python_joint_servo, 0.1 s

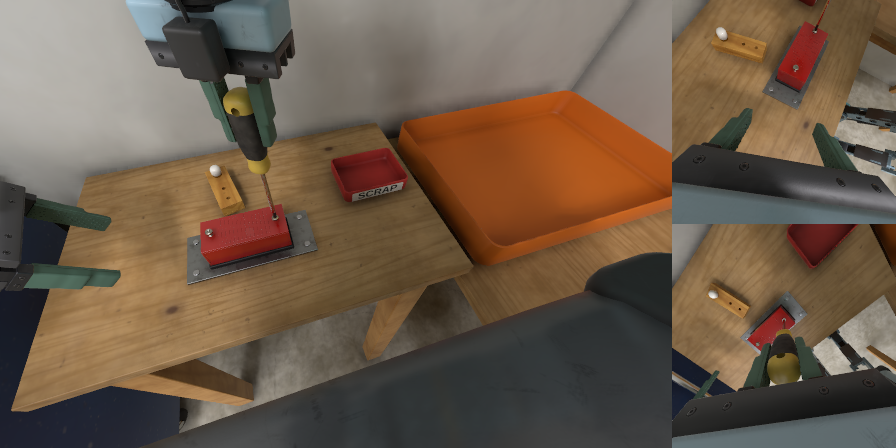R joints 154 11 -102 87 122 -88 101, 475 -8 216, 2 -1 -100, -49 -87 0, 31. L joints 142 68 -108 123 113 -56 -26, 452 207 107, 14 -55 -82, -97 -26 1, 85. Torso joints 367. Base. Camera 198 -22 399, 56 -17 -81, -30 -96 0
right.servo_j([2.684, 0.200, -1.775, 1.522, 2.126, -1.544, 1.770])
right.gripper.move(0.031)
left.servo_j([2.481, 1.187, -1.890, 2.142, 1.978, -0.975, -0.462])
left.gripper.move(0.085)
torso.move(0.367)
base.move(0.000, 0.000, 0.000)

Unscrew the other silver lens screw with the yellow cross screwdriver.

right.servo_j([2.620, 0.222, -1.703, 1.540, 2.062, -1.578, 1.341])
right.gripper.move(0.000)
left.servo_j([2.479, 1.185, -1.892, 2.141, 1.977, -0.973, -0.463])
torso.move(0.368)
